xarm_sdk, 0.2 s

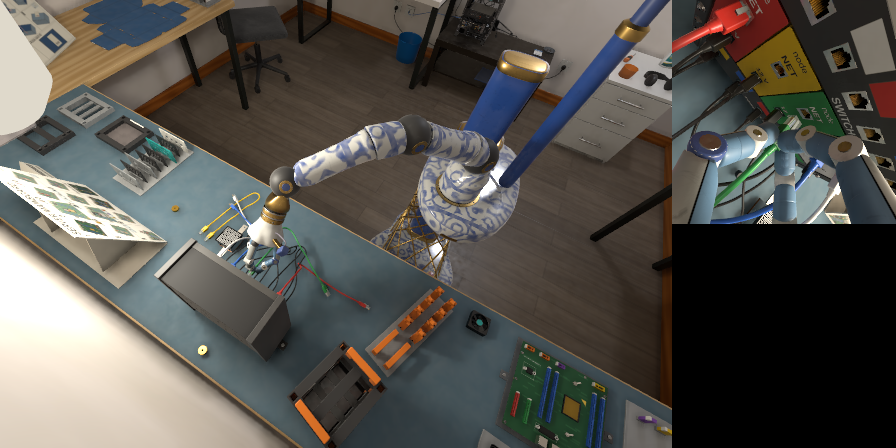R 674 -433 181, 64 -7 -77, 30 -90 33, 4, tips 0 -13 146, 2 2 141, -12 8 146. Base. Camera 896 -136 953, -49 -18 -85, -44 89 7
arm.set_servo_cartesian([674.4, -432.9, 181.3, 157.0, -33.6, 31.6])
arm.set_gripper_position(26)
arm.move_thumb(0.0, -13.4, 145.7)
arm.move_index(2.5, 1.5, 141.4)
arm.move_middle(-11.9, 7.7, 146.4)
base.move(0.0, 0.0, 0.0)

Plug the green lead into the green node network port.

arm.set_servo_cartesian([680.5, -435.9, 180.2, 155.8, -34.7, 31.7])
arm.set_gripper_position(0)
arm.move_thumb(0.0, -5.8, 142.1)
arm.move_index(2.3, 1.7, 141.8)
arm.move_middle(-3.9, -1.8, 140.9)
base.move(0.0, 0.1, 0.0)
